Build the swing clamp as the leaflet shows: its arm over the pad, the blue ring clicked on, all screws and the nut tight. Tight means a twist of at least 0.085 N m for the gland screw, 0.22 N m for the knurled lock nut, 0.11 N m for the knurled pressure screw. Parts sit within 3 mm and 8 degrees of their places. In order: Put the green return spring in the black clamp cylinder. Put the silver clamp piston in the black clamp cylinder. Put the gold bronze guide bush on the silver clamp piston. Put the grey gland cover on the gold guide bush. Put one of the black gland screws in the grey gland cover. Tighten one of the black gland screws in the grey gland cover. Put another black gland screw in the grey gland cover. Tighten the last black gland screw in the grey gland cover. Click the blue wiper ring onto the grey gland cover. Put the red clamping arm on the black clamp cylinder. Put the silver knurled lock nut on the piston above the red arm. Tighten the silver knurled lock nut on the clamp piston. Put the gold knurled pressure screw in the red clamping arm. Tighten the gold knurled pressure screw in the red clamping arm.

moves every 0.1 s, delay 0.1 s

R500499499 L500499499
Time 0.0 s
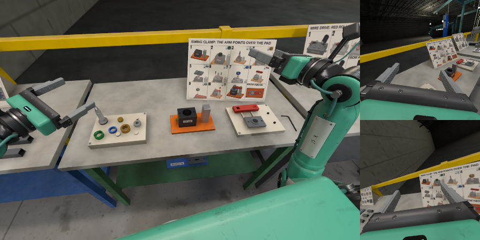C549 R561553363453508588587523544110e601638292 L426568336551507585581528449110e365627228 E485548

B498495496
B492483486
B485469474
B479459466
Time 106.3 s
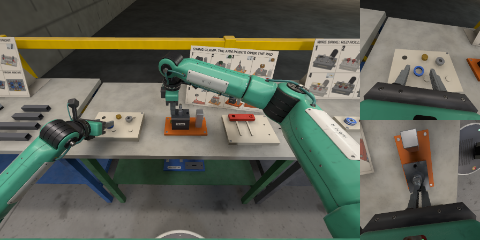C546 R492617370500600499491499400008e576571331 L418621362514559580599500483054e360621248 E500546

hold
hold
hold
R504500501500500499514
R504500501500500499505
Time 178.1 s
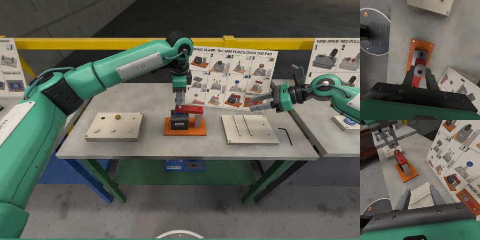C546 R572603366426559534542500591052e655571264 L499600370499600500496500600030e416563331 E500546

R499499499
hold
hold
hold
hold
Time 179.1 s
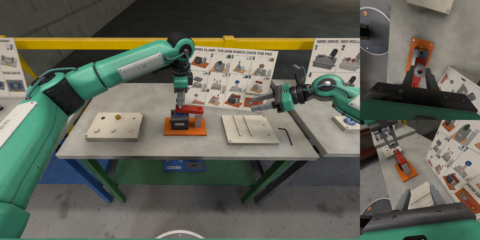C546 R572603366427559534542500591052e655571264 L499600370500600500496500600030e416563330 E500546

L499505498501500499500
L499507498
L499507499500501499500
L499507499
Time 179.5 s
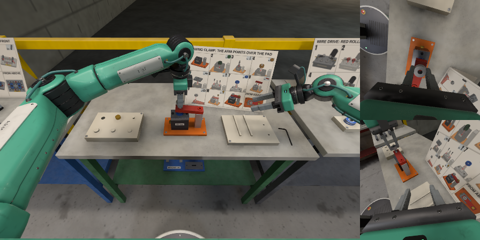C546 R572603366427559534542500591052e655571264 L499603370501600501497499600030e416565330 E500546

L499506499
hold
hold
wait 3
L499500499501522500500
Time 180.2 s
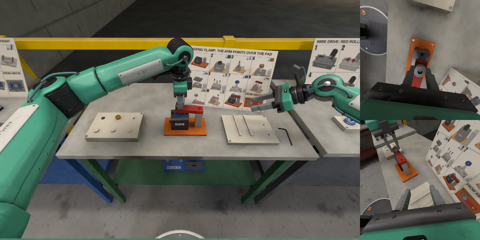C546 R572603366427559534542500591052e655571264 L499604370501600501497499600030e415565330 E500546

L499500499501545500500
L499500499501555500500
L499500499501555499500
L499500500501556499500
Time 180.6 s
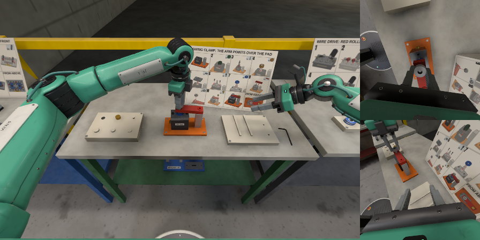C546 R572603367427559534542500591052e655571264 L499604370500600500546499589030e415565330 E500546

L499500500501556499500
L500500500501556499500
L500500500501555499500
L500500499502556499500
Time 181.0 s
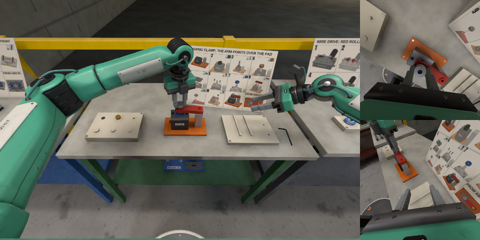C546 R572603367427559534542500591052e655571264 L499605370500600500596500528030e415563330 E500546

L500500499502556499500
L500500499501555499500
L500500500500556499500
L500500499501556499500
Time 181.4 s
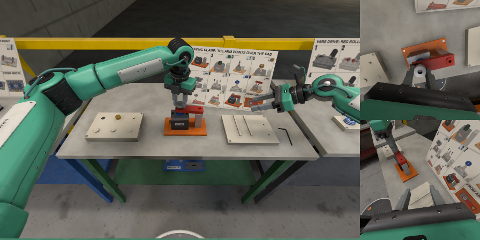C546 R572603367427559534542500591052e655571264 L499605370500600500581501441030e415562330 E500546

L500500499501556498500
L500500499500555499500
L500500499500555499500
L500500499500556499500
